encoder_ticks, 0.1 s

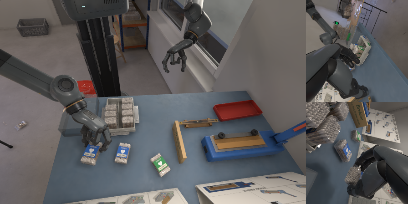R joints 52 73 -91 106 -6 -32 52, 604 -251 89, 46 -39 -80, 67 74 3, 43, tips 17 16 123, 26 76 124, 6 76 124, -13 41 57. L joints 38 93 -53 127 125 -36 -102, 471 196 170, 49 -22 -84, 37 93 -3, 62, tips 17 -8 124, 27 -85 125, 6 -86 125, -13 -40 67. Torso joints 775. Camera 869 -224 617, -49 39 -78, 53 84 8
2637,2881,1017,3255,1978,1684,2645,43,17,16,123,26,76,124,6,76,124,-13,41,57,2476,3102,1446,3492,3475,1639,882,62,17,-8,124,27,-85,125,6,-86,125,-13,-40,67,775

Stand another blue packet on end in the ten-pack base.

2657,2857,999,3303,1926,1649,2631,29,18,32,121,26,69,123,6,68,122,-13,41,57,2563,3034,1425,3432,3426,1540,1055,62,17,-7,124,28,-86,125,6,-86,125,-13,-40,66,774
